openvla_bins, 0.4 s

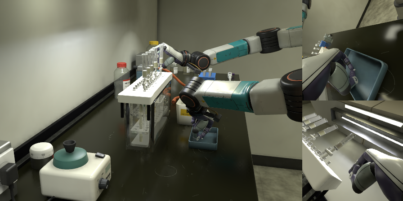R -5 -150 1236, -89 46 -4, -38 -77 -52, 0, tips 22 45 80, 18 50 119, 6 37 87, -9 31 78, -20 32 71. L 163 131 1072, -20 89 41, -60 22 -77, 0, tips 17 -39 103, 20 -54 102, 7 -32 73, -8 -29 67, -16 -30 59. Camera 441, 1 -96 -29

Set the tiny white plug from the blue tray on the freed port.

129 128 129 128 128 128 0 128 128 128 128 128 128 128 128 128 128 128 128 128 128 128 129 124 127 128 128 128 0 128 127 128 128 128 128 128 128 128 128 128 127 128 128 128
